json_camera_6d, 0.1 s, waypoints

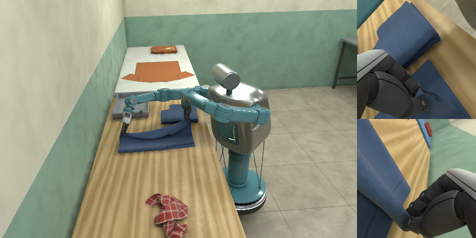R -358 92 1898, -34 92 21, 8 25 -97, 0, tips 15 37 125, 22 51 126, 6 51 126. L 62 6 1937, 5 95 30, 13 29 -95, 0, tips 14 -38 125, 18 -53 125, 3 -52 126. Base. Camera 1018, -2 -89 -46
{"right": {"position": [-0.358, 0.092, 1.898], "rotation": [0.939, 0.309, 0.153, 0.075, 0.250, -0.965], "gripper": 0.000, "thumb": [0.015, 0.037, 0.125], "index": [0.022, 0.051, 0.126], "middle": [0.006, 0.051, 0.126]}, "left": {"position": [0.062, 0.006, 1.937], "rotation": [0.991, -0.082, 0.106, 0.126, 0.291, -0.948], "gripper": 0.000, "thumb": [0.014, -0.038, 0.125], "index": [0.018, -0.053, 0.125], "middle": [0.003, -0.052, 0.126]}, "base": [0.000, 0.000, 0.000]}

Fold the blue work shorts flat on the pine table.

{"right": {"position": [-0.360, 0.097, 1.915], "rotation": [0.942, 0.316, 0.116, 0.070, 0.154, -0.986], "gripper": 0.000, "thumb": [0.019, 0.070, 0.110], "index": [0.018, 0.029, 0.115], "middle": [0.005, 0.041, 0.120]}, "left": {"position": [0.063, 0.025, 1.977], "rotation": [0.994, -0.069, 0.084, 0.096, 0.196, -0.976], "gripper": 0.000, "thumb": [0.019, -0.069, 0.110], "index": [0.020, -0.036, 0.116], "middle": [0.005, -0.040, 0.120]}, "base": [0.000, 0.000, 0.001]}
